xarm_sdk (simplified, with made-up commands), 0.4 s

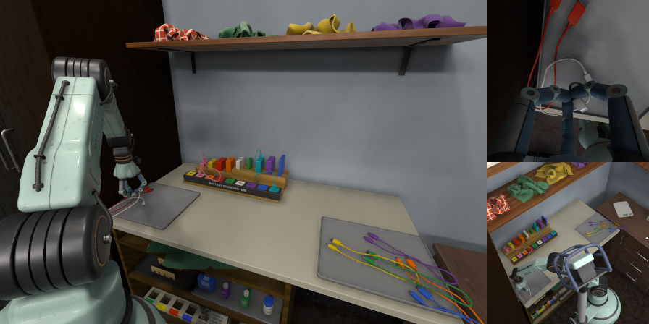R 420 382 57, -1 0 -100, -24 -97 0, 3, tips 0 -2 132, 13 7 132, -11 6 131. Base. Camera -144 -360 551, 85 35 -40, 38 -93 0
arm.set_servo_cartesian([420.0, 382.0, 56.7, 179.8, 0.3, -13.8])
arm.set_gripper_position(19)
arm.move_thumb(0.0, -1.8, 132.1)
arm.move_index(12.7, 7.1, 132.1)
arm.move_middle(-11.0, 5.9, 131.0)
base.move(0.0, 0.0, 0.0)

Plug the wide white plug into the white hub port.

arm.set_servo_cartesian([435.1, 356.9, 71.3, 184.4, -2.5, -17.7])
arm.set_gripper_position(0)
arm.move_thumb(0.0, 1.9, 128.9)
arm.move_index(6.7, 3.3, 128.0)
arm.move_middle(-7.1, 4.1, 128.7)
base.move(0.0, -0.2, 0.0)
